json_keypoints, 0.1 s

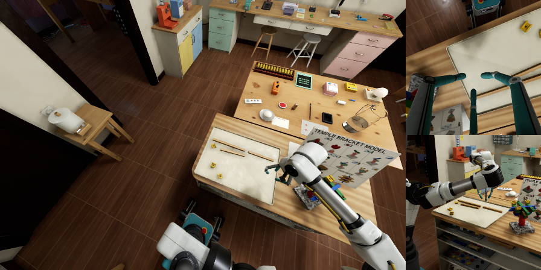R 559 -225 174, 0 -1 -100, 69 73 0, 43, tips 0 -27 200, 25 14 200, -24 14 200. Base. Camera 220 24 932, 41 24 -88, 50 -87 -1
{"arm": {"points": [559.0, -224.4, 294.3, 537.7, -247.9, 174.4, 580.8, -202.1, 174.2], "thumb": [0.0, -27.5, 199.8], "index": [24.5, 14.0, 199.5], "middle": [-23.9, 14.2, 199.7]}, "base": [0.0, 0.0, 0.000]}

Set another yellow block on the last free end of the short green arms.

{"arm": {"points": [529.9, -160.9, 269.0, 507.9, -183.7, 149.1, 552.2, -139.1, 148.9], "thumb": [0.0, -27.5, 199.7], "index": [23.8, 13.7, 200.2], "middle": [-24.0, 14.0, 199.8]}, "base": [0.0, 0.1, 0.000]}
